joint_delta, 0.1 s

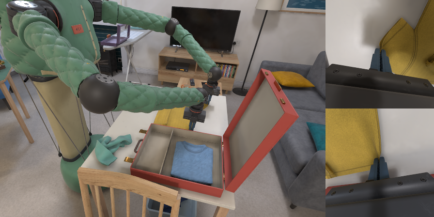R joints 76 33 -100 87 81 -73 -34, 815 -140 14, -5 0 -100, 100 0 -5, 3. L joints 79 29 -104 74 87 -70 -44, 894 165 14, -4 0 -100, -100 1 4, 3. Torso joints 753. Base. Camera 815 -924 668, -17 81 -57, 97 23 3

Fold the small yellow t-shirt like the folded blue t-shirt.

R499500500499500501499501 L498500500499501502498499 B500500500
